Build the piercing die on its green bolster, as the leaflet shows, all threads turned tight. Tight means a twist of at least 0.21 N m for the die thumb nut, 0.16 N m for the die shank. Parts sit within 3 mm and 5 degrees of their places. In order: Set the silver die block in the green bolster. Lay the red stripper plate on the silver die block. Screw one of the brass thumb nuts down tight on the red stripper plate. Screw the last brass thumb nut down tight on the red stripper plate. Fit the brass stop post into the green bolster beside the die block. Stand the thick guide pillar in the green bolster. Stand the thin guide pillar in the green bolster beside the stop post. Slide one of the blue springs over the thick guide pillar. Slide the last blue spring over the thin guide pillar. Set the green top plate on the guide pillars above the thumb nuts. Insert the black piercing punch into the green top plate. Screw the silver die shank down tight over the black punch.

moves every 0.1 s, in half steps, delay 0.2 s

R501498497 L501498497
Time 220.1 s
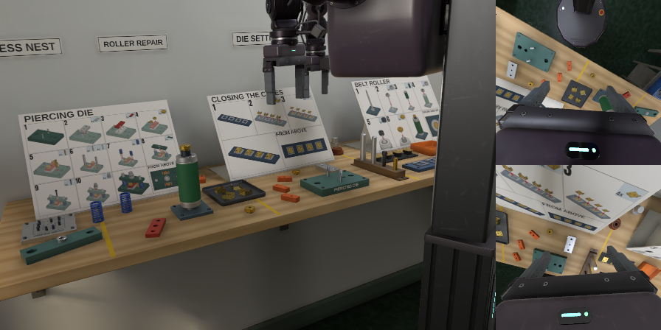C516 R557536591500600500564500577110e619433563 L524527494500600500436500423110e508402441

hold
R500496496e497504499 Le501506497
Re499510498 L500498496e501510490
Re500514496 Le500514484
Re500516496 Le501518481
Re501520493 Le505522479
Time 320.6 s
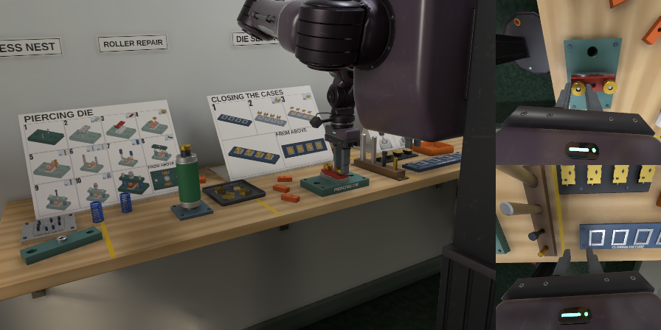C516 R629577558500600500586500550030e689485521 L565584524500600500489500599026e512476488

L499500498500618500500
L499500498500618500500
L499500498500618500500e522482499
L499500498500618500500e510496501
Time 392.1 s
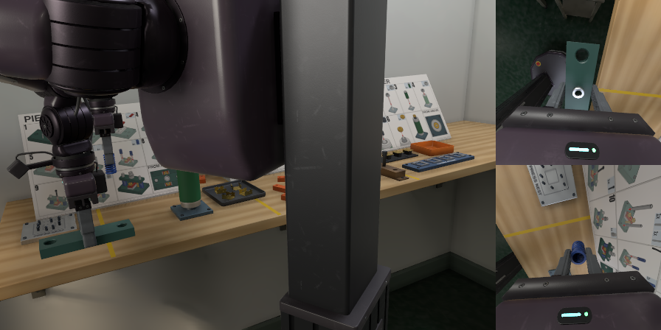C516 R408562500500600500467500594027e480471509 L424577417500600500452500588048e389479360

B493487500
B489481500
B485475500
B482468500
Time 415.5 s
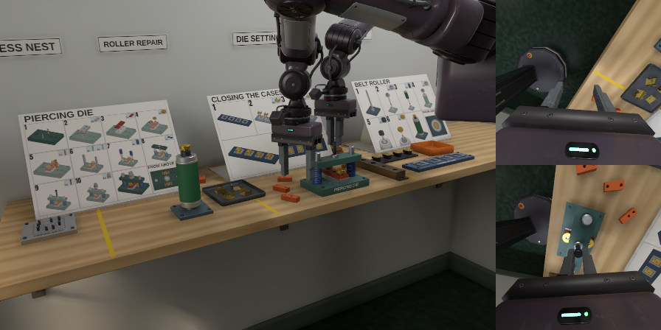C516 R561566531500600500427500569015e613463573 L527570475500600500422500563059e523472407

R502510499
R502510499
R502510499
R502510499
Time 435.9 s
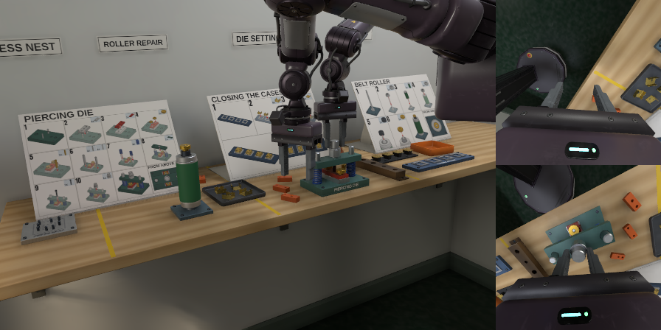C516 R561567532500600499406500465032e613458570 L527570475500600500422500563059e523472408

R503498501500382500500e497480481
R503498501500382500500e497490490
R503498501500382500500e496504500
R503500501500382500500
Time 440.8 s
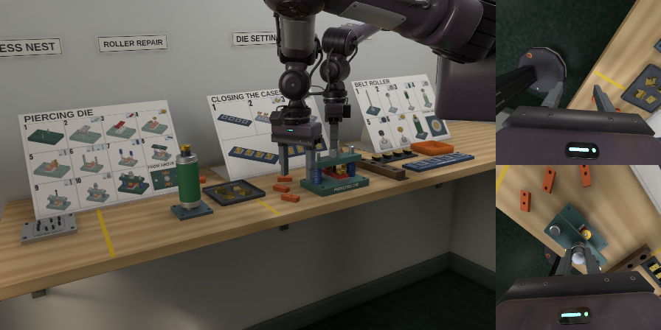C516 R561567532500600501525500597024e613474578 L527570475500600500422500563059e523472408

hold
R503500501
R501500502500488500500
R503500501500444500500
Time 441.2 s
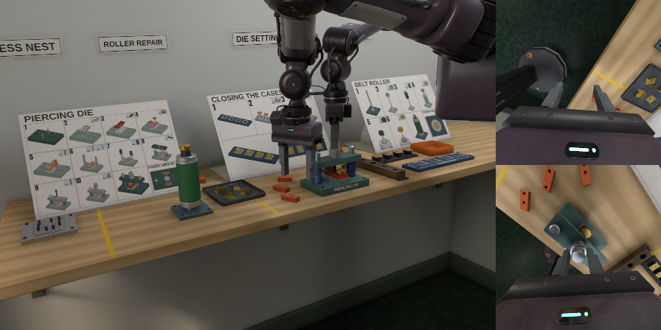C516 R561567532500600501525500597032e613474578 L528570475500600500422500563059e523472408

R504498498500402500500e498480492
R504498498500386500500
R502498499500382500500e499474489
R502500499500380500500
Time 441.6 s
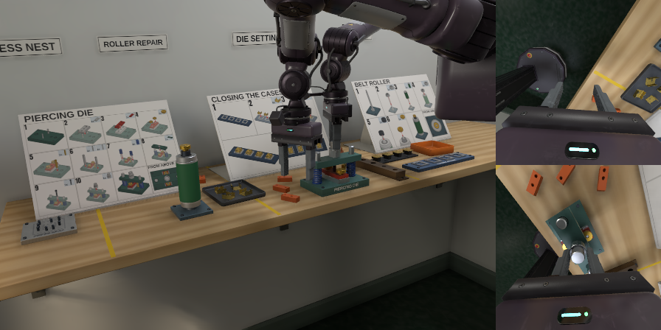C516 R561567532500600500475500597032e613470576 L527570475500600500422500563059e523472408

R503498501500382500500e498474488
R503498501500382500500
R503498501500382500500
R504500500500382500500e498474483
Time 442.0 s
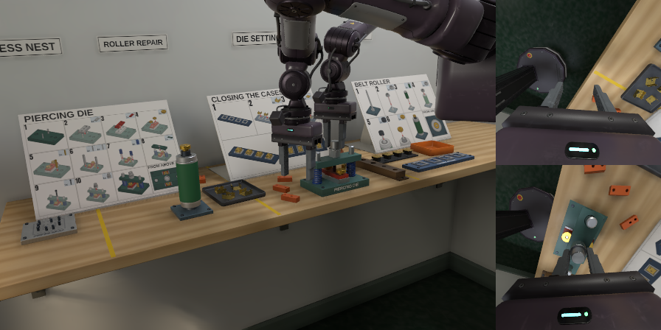C516 R561567532500600500408500540032e613464574 L527570475500600500422500563059e523472408

R502498499498382501500
R502498499500382500500
R503498501500382500500e495472478
R503498501498382501500
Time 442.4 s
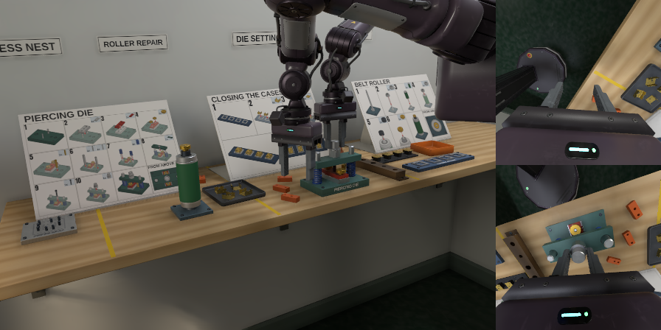C516 R561567532500600499412500453032e613459570 L527570475500600500422500563059e523472407

R503498501498382501500
R503500501501382502500e496490489
R502500499501382502500e495498496
R502498499500382500500e497500499
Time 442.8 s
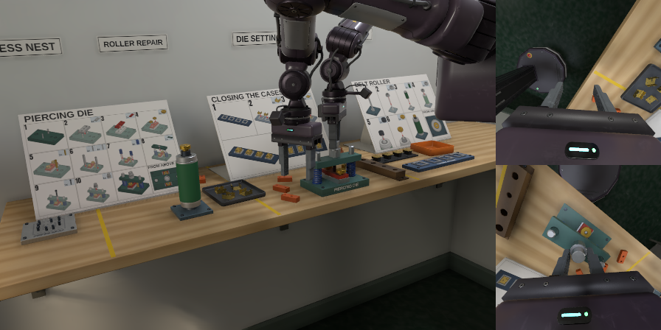C516 R561567532501600500481500402032e612454566 L527570475500600500422500563059e523472407

R503498501500382500500e496500497
R503498501500382500500e496502497
R503498501500382500500e498504501
R504500500500382500500
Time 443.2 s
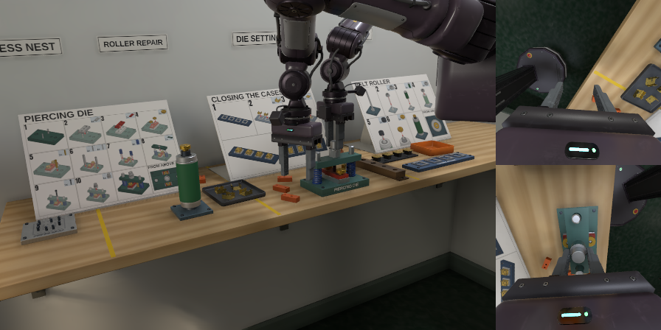C516 R561567532500600500565500424032e612453566 L527570475500600500422500563059e523472408

R504500500500382500500e498504501
R503498501500382500500
R503498501500392500487
R502498499500436500500
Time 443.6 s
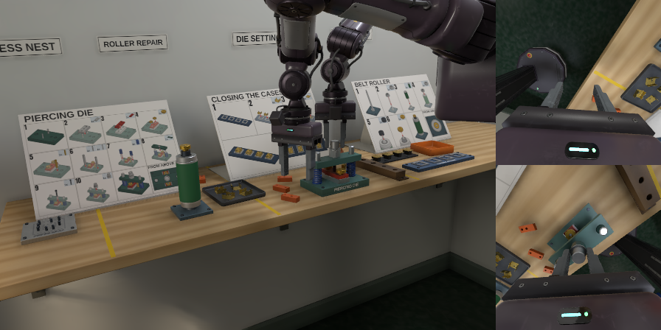C516 R561568531500600500600500504032e612453565 L527570475500600500422500563059e523472407

hold
R503500501
hold
R503500501500500500500
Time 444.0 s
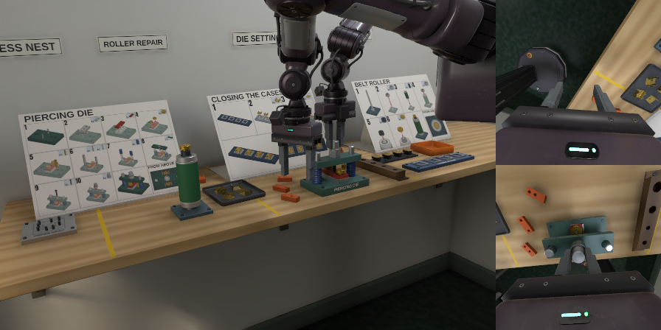C516 R561567532500600501591500542024e612451564 L527570475500600500422500563059e523472407

R503500501500512500493
R503500501500554500500
R503500501500598500500
R503500501500616500504
R503500501500618500500
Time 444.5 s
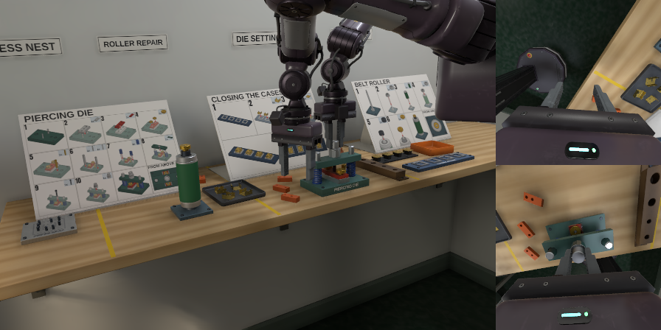C516 R561567532500600501599500516024e612454566 L527570475500600500422500563059e523472407

R503500501500618500500
R503500501500618500500e499530519
R503500501500618500500
R503500501500618500500e502524517
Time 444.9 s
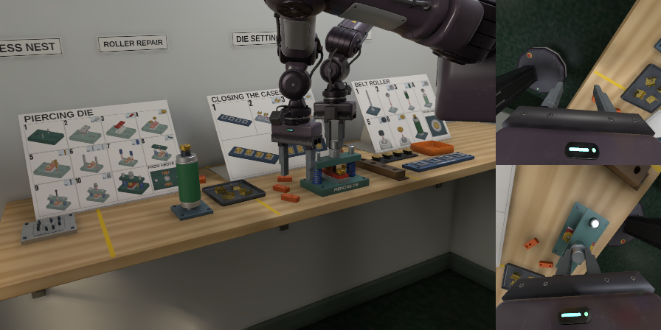C516 R561567532501600500574500433024e613461571 L527570475500600500422500563059e523472407

R503500501500618500500
R503500501500618500500
R503500501500618500500
R503500501500618500500e501522511
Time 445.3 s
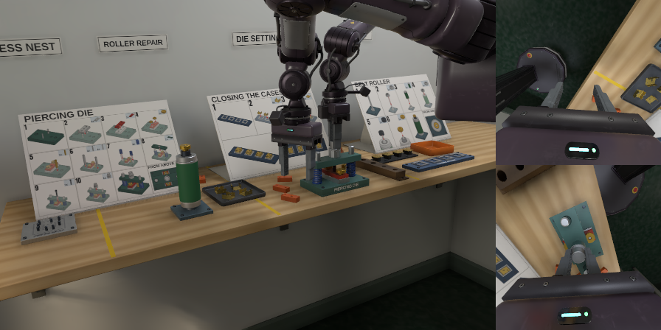C516 R561567532501600500493500400024e613467575 L527570475500600500422500563059e523472407

R503500501500620500500
R503500501501618502500e500512504
R503500501500618500500e496504497
R503500501500618500500
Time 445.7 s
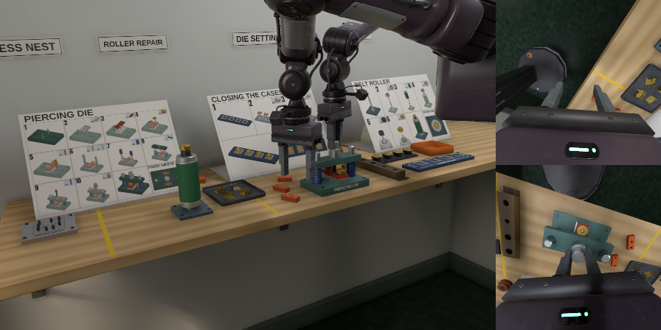C516 R561567532500600499418500443024e614471577 L527570475500600500422500563059e523472407

R503500501500618500500e496500497
R503500501500618500500e494496494
R503500501500618500500e495500496
R503500501500618500500e495502496
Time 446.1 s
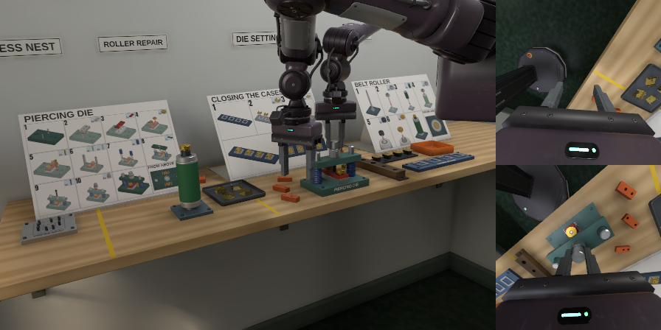C516 R561568532500600499404500529024e614471577 L527570475500600500422500563059e523472408

R503500501500618500500e497506499
R503500501500618500500e496500497
R503500501500618500500e496500497
R503500501500608500500
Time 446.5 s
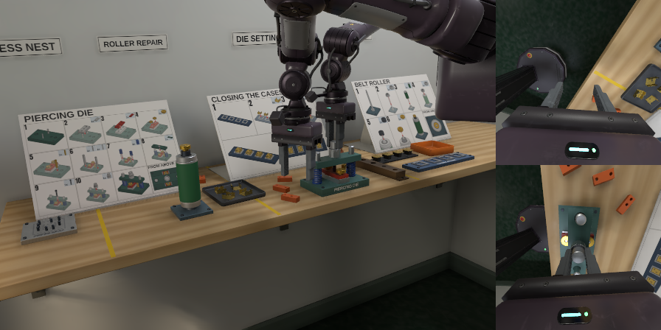C516 R561568532500600500463500593024e614471577 L527570475500600500422500563059e523472408

R503500501500564500500
R503500501500520500500
hold
hold
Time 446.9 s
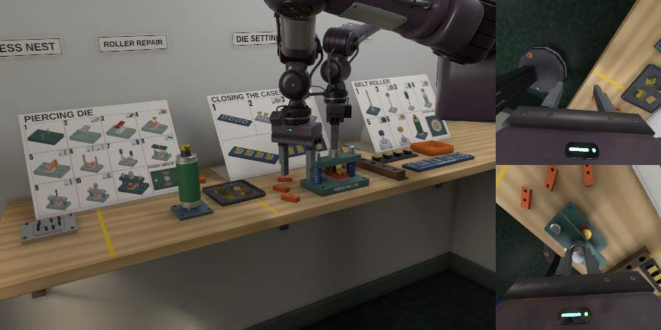C516 R561568532500600500524500597024e613473577 L527570475500600500422500563059e523472408

R503500501500500500510
R503500501500500500508
hold
hold
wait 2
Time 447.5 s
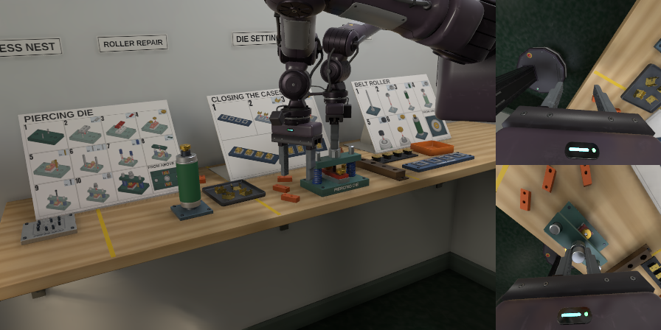C516 R561568532500600500524500597032e613473577 L527570475500600500422500563059e523472407

R502498499500490500500
R502498499500450500500
R503498501500410500500e498480492
R504498500500392500500
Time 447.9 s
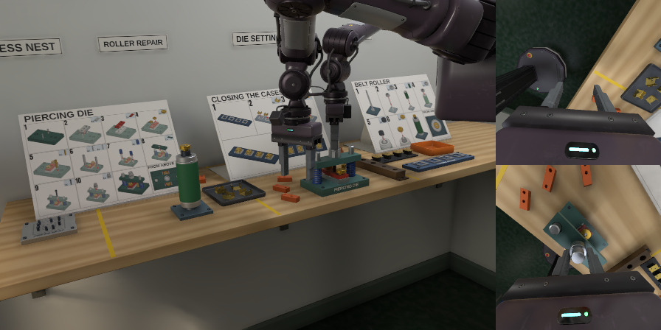C516 R561568532500600500516500599032e613472577 L527570475500600500422500563059e523472407

R504498498500390500500e500474491
R502500499500392500500
R503498501500390500500
R503498501500390500500e498476488
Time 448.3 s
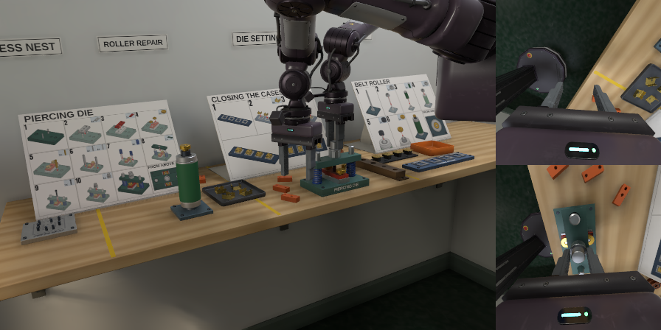C516 R561568532500600500440500580032e613467575 L527570475500600500422500563059e523472407

R503498501500392500500
R504500498500390500500e496474484
R504500498498390501500
R503498501500390500500
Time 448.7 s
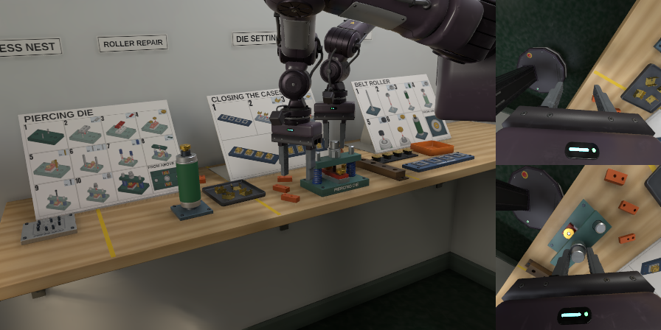C516 R561568532500600500400500510032e613461572 L527570475500600500422500563059e523472408

R503498501500390500500e496474480
R502498499499392503500
R503498501499392503500
R503498501500390500500e497492490
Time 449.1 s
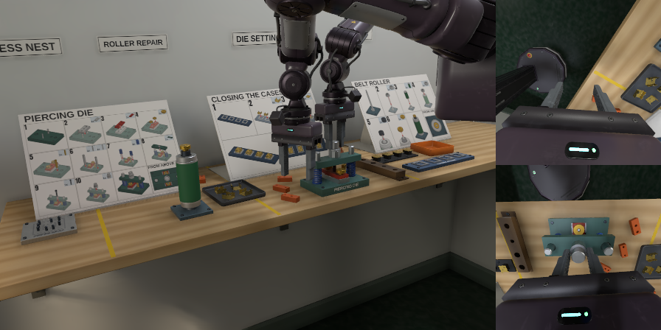C516 R561568532500600500426500433032e612456568 L527570475500600500422500563059e523472408

R503500501500390500500
R502500499500390500500e495504498
R503498501500392500500
R503498501500392500500e497502499
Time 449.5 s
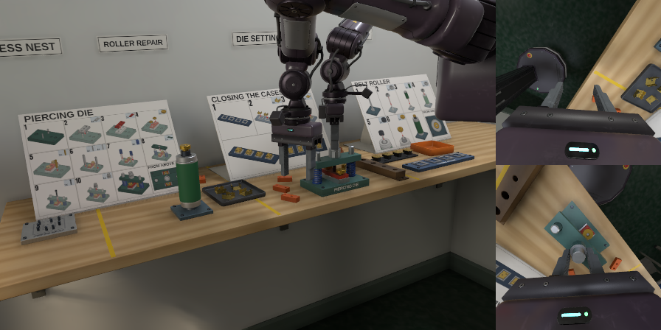C516 R561568532500600500500500400032e612454566 L527570475500600500422500563059e523472407

R503498501500390500500
R503500501500390500500e496506502
R503498501500392500500
R504500500500392500500e498502501
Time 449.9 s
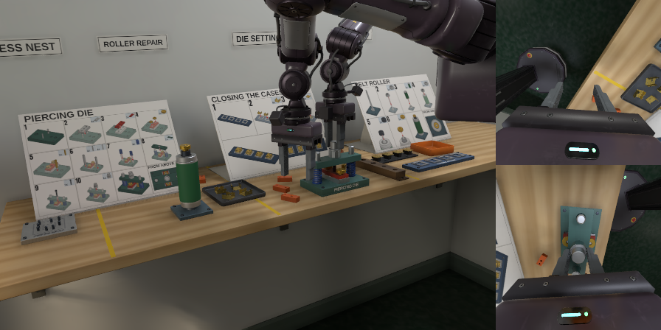C516 R561568532501600500574500433032e612454566 L527570475500600500422500563059e523472407

R503498501500400500487
R503500501500440500500
hold
hold
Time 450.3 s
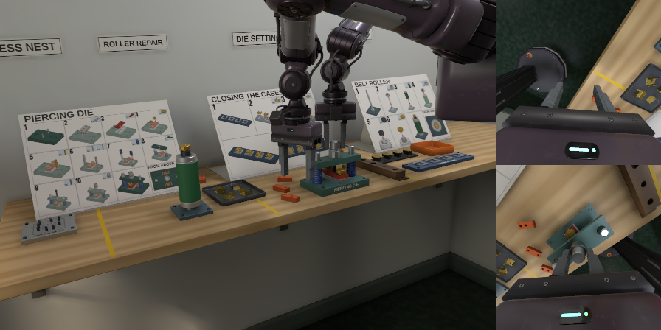C516 R561568532500600501600500501032e612453565 L527570475500600500422500563059e523472407

R504498498498510501500
R504500498498552501492
R504500498500592500500
R504500498500608500500
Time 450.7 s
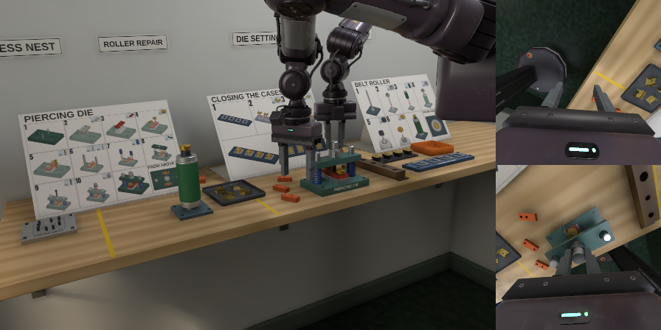C516 R561568532500600500600500496024e612454566 L527570475500600500422500563059e523472408

R502500499500610500500
R502500499500610500500
R502500499500610500500e500526516
R502500499500610500500
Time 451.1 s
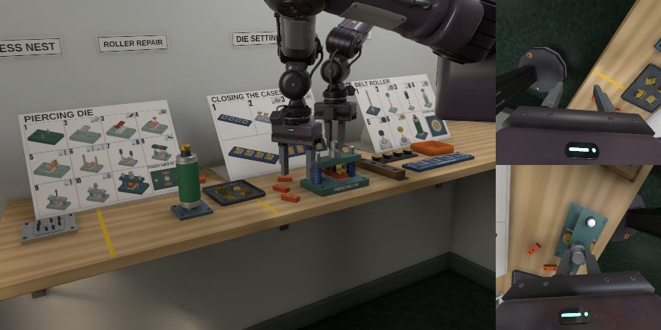C516 R562568532501600500567500425024e613460571 L528570475500600500422500563059e523472407

R500500500500610500500
R500500500500612500500
R500500500500612500500e502520512
R501500502500610500500
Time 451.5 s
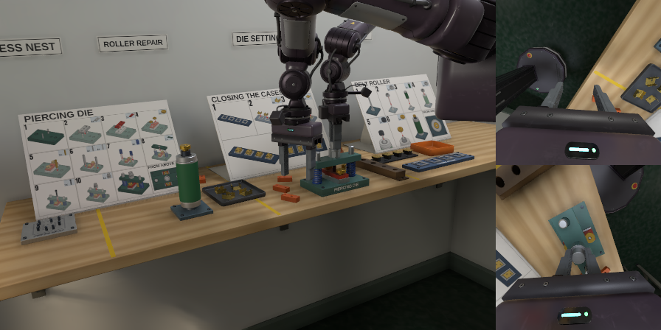C516 R562568532501600500489500401024e613466575 L528570475500600500422500563059e523472407

R501500502501610502500
R501500502501610502500
R501500502500610500500e496514502
R502500504500610500500e498496496
